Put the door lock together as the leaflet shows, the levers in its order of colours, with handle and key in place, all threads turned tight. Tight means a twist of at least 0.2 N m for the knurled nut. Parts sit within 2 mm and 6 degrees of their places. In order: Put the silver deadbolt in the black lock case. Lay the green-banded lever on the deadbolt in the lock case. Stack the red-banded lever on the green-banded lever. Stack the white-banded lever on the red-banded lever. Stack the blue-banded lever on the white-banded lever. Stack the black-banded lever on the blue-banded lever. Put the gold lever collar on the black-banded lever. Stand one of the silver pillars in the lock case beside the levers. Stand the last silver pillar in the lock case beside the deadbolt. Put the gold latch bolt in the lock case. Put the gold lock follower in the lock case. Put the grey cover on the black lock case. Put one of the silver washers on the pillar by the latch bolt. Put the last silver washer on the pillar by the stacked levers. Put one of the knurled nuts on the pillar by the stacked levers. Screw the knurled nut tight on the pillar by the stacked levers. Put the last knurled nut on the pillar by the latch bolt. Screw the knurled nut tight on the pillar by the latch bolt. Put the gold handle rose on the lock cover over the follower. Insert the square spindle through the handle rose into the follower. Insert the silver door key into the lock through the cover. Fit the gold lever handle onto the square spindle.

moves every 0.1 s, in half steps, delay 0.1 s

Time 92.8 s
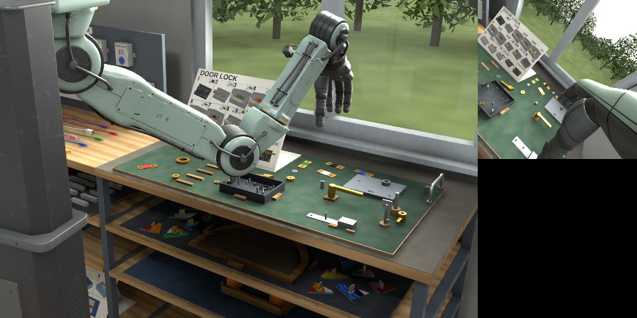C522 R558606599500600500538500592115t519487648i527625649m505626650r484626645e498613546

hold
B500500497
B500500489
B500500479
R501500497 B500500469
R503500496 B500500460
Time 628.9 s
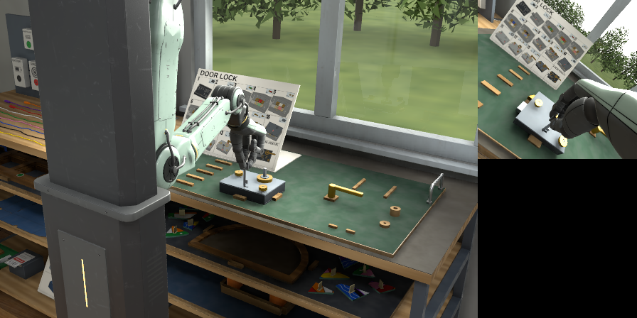C522 R506654630501600504551496586000t519549648i531566650m508565649r486552567e456613524

R500504500
R500506500
hold
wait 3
R500502500
R500506500
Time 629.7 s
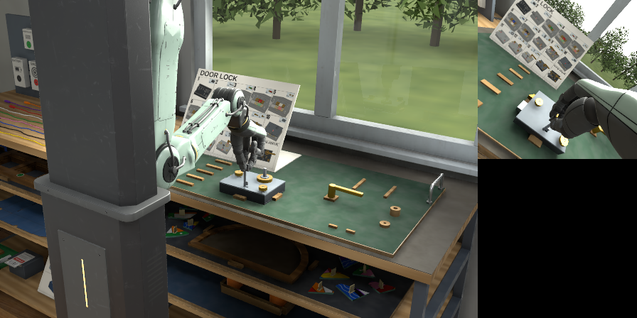C522 R506655630501600505551496586000t519549648i531566650m508565649r486552567e455613523

R500508500
R500508500
R500510500
R500514500
R500516500
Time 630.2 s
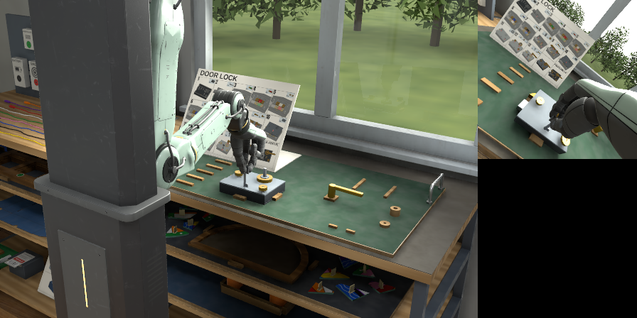C522 R506658630500600504551496586000t519549648i531566650m508565649r486552567e455613523

R500518500
R500518500
hold
hold
R500502500
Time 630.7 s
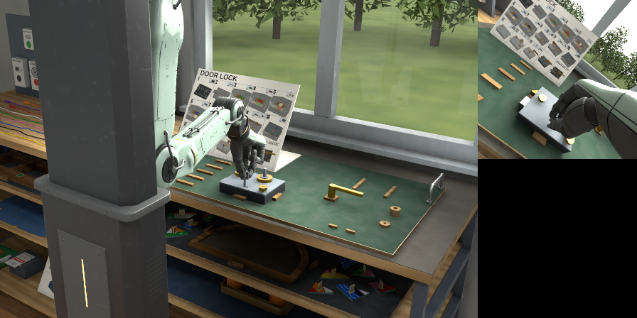C522 R506662630500600504551496586000t519549648i531566650m508565649r486552567e455613523

Rt501516494m499493497
Rt501512496i499493498m500494498
Rt500504499i500498499m500498499
Rt500499500i500501500m500500499
Rm500501500
Rt500499500i500501500m500501500
Ri500501500m500501500
Rt500497500i500503500m500503500
R500500500t500493500i500505500m500506500r500498503
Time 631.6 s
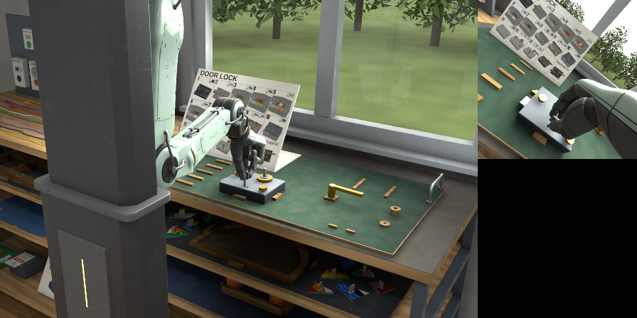C522 R506662630500600504551496586002t519547648i531568650m508567649r486552567e455613523

Rt500493500r500497507
Ri500502500m500503500r500497508
R500498500r500498508
R500488500
R500478500r500500504
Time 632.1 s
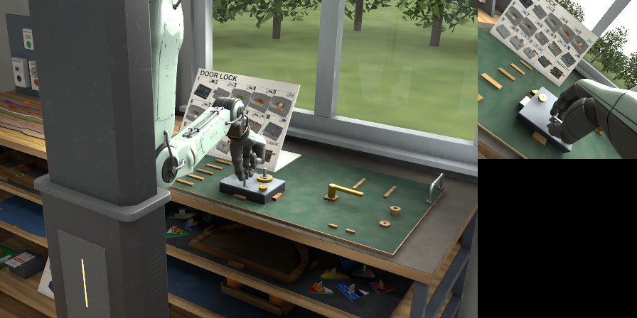C522 R506662630500600504551496586014t519540648i531573650m508573649r486548577e455613523

R500466500
R500462500
R500476500
R500492500
hold
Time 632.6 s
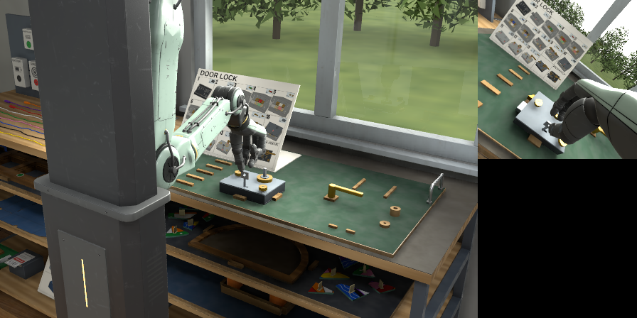C522 R506654630501600505551496586014t519539648i531573650m508573649r486548580e455613524

hold
hold
hold
R494494523500502500500t500497500i500503500m500503500
R488488547t500494500i500506500m500506500
R483492567498502501500
